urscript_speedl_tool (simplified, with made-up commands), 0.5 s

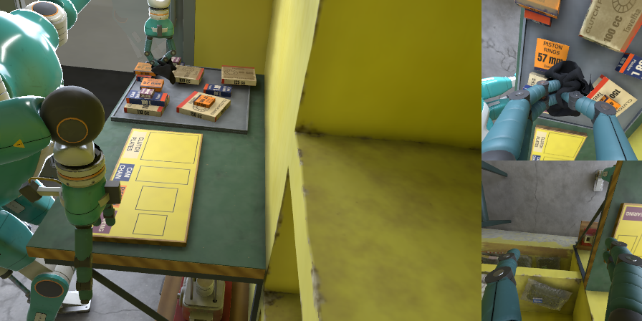R -179 489 431, 0 100 0, -11 0 99, 126, tips 0 -75 146, 12 74 147, -12 74 147. L -218 527 1277, 0 100 -1, 98 0 18, 0, tips 0 5 141, 12 -8 145, -12 -7 144. Base. Camera 654, 5 57 82, 100 -9 0

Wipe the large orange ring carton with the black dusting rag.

right: speedl(in_tool([0.000, 0.000, 0.000, 0.00, 0.00, 0.00]), a=5)
right: rq_move(0)
right: set_thumb([0.000, 0.000, 0.000])
right: set_index([0.000, 0.000, 0.000])
right: set_middle([0.000, 0.000, 0.000])
left: speedl(in_tool([0.218, -0.061, 0.035, -0.01, 0.00, -0.10]), a=5)
left: rq_move(255)
left: set_thumb([0.000, 0.000, 0.000])
left: set_index([0.000, 0.000, 0.000])
left: set_middle([0.000, 0.000, 0.000])
set_base([0.000, 0.000, 0.000])
